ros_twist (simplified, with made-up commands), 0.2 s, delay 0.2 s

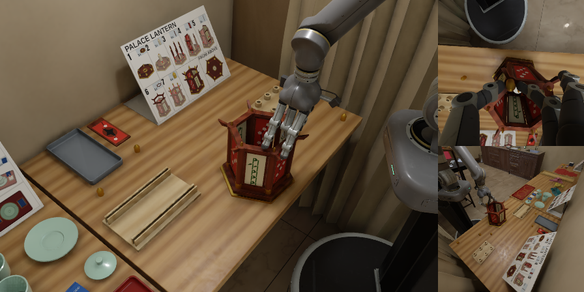R 396 -70 217, 2 2 -100, 49 87 3, 23, tips 0 -25 175, 30 101 173, 0 21 177, -30 100 175. Base. Camera 488 805 969, 10 -71 -69, -99 -15 2

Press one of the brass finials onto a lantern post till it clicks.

twist: {linear: {x: -0.002, y: -0.015, z: 0.095}, angular: {x: 0.01, y: 0.00, z: -0.04}}
gripper: {position: 0.033}
thumb: {thumb_x: 0.000, thumb_y: -0.007, thumb_z: 0.005}
index: {index_x: 0.000, index_y: 0.056, index_z: -0.043}
middle: {middle_x: 0.000, middle_y: -0.002, middle_z: 0.005}
ring: {ring_x: 0.000, ring_y: 0.029, ring_z: -0.022}
cmd_vel: {linear: {x: 0.000, y: 0.000}, angular: {z: 0.00}}
